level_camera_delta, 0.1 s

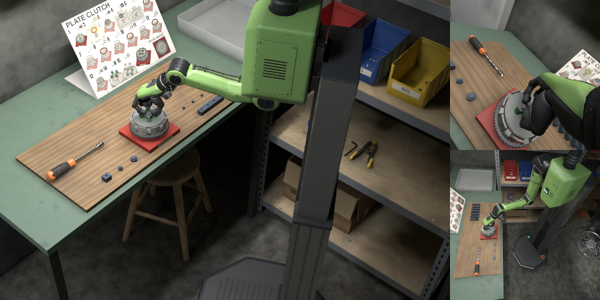R -204 1350 1589, 0 100 0, -94 0 35, 4, tips 14 33 106, 23 59 108, 7 44 70, -10 42 62. Base. Camera 2317, 3 69 73, 100 -4 0

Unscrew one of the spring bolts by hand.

R500500500500500500499t506501500i496498499m500500499r500500500 B500500500
